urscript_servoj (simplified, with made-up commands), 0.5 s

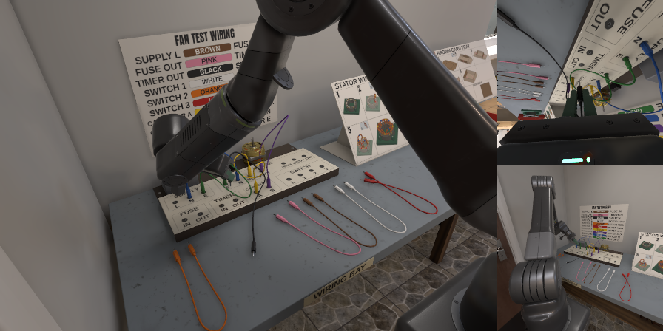R joints -39 54 75 -43 67 123, 622 212 952, 30 -56 -77, 88 48 -1, 11. Torso joints 481. Base. Camera 29 431 1335, 78 -38 -49, -48 -88 -9
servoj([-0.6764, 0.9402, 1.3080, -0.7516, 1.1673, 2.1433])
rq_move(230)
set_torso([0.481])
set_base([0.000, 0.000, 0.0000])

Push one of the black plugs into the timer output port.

servoj([-0.6584, 1.0422, 1.3306, -0.8811, 1.1006, 2.2588])
rq_move(255)
